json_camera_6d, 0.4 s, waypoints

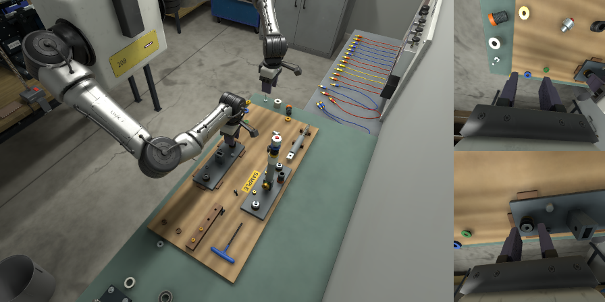R 19 -51 1064, 1 63 77, -47 69 -56, 31. L 173 -264 1100, 1 64 77, -52 66 -54, 40. Base. Camera 865, -1 -64 -77
{"right": {"position": [0.019, -0.051, 1.064], "rotation": [0.883, 0.360, -0.301, -0.470, 0.685, -0.557], "gripper": 0.031}, "left": {"position": [0.173, -0.264, 1.100], "rotation": [0.854, 0.394, -0.340, -0.521, 0.663, -0.538], "gripper": 0.040}, "base": [0.000, 0.000, 0.000]}

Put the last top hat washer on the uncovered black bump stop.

{"right": {"position": [-0.023, -0.014, 0.997], "rotation": [0.979, 0.158, -0.130, -0.204, 0.757, -0.621], "gripper": 0.031}, "left": {"position": [0.172, -0.263, 1.099], "rotation": [0.854, 0.394, -0.340, -0.521, 0.663, -0.538], "gripper": 0.040}, "base": [0.000, 0.000, 0.000]}
